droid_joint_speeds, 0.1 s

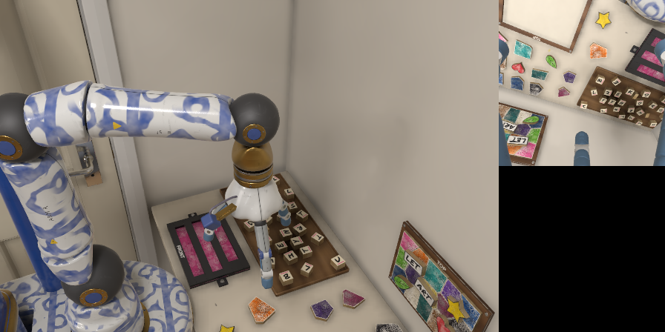R joints -1 -11 -14 107 -3 84 -102, 346 -80 326, 0 0 -100, 0 100 0, 142, tips 0 -82 147, 71 41 147, -71 41 147. Torso joints 498. Camera 203 -620 934, 19 76 -62, 97 -25 -1

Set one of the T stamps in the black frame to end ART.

[-0.02, 0.05, 0.06, -0.03, 0.02, -0.01, 0.16, 0.01, 0.000, 0.060, 0.000, -0.050, -0.030, 0.000, 0.050, -0.030, 0.000, 0.000]
